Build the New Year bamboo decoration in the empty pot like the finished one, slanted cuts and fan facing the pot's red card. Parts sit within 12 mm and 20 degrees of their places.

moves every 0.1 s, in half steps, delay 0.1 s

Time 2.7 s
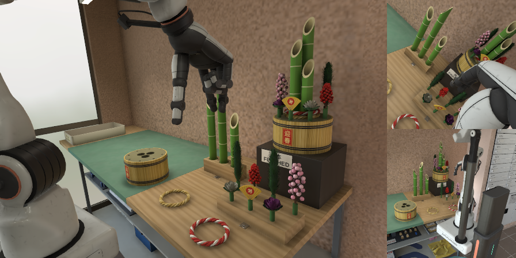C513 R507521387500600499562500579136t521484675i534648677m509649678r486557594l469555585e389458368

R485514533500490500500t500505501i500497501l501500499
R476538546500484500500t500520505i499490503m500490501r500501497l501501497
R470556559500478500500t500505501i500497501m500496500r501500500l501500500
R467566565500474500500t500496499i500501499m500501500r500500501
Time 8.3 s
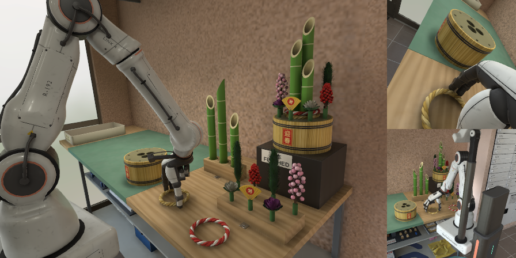C513 R480607447500600500462500593112t522502677i533636679m509635678r486559581l469559573e443463385

R497428505500496500500i500499500r500502499
R490418514500492500500
R480410529500490500500
R470414547498488500500t500506501i500499500m500494501
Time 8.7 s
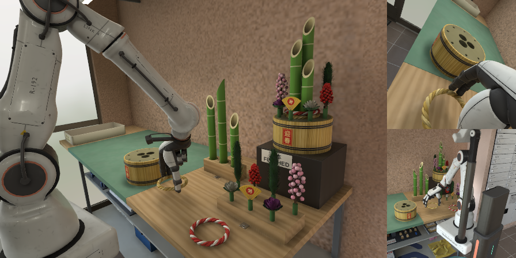C513 R478592449501600500459500591112t521502677i533636679m509635678r486561580l469559572e433459380

R459424563498486502500
R452442572500486502500
R447454581500486502500
R444466585500484502500
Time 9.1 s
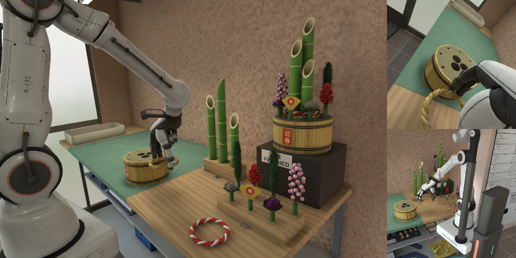C513 R469577463501600499450501587112t521502677i533635679m509635678r486561580l469559572e426457379

R440476588502484502500
R440484588502486502500
R442492587502486502500
R442500587504486501500
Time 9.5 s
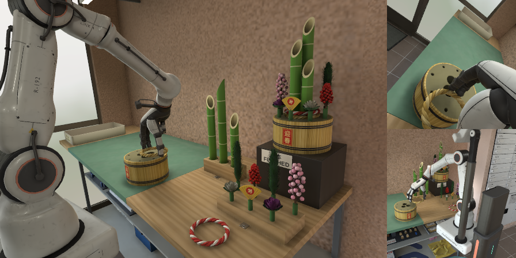C513 R457572482501600498441502580112t521502677i533635679m509635678r486561580l469559572e426458385

R442506585505488503500
R452512572504490501500
R463516554504494501500
R475520534504496501500
